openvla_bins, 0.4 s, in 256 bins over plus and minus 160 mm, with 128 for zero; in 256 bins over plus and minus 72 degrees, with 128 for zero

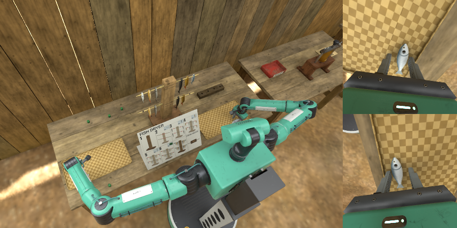R 496 43 1758, -7 55 84, -56 -72 42, 44. L -558 394 1435, -7 55 83, 66 65 -38, 44. Base. Camera 1481, 8 -54 -84

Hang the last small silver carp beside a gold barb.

128 132 132 128 128 128 101 128 132 132 128 128 128 101 128 128 128
